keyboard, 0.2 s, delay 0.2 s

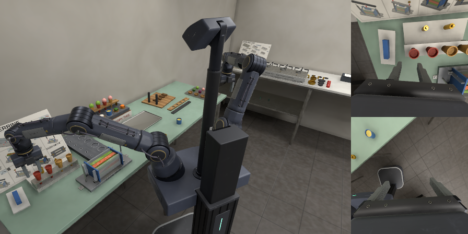R 341 573 1340, 0 100 0, 90 0 43, 110. L -648 760 752, 1 100 0, 71 -1 71, 41. Base. Camera 888, 2 50 86, 100 -3 0

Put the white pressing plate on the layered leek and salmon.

B -15 31 -0.1
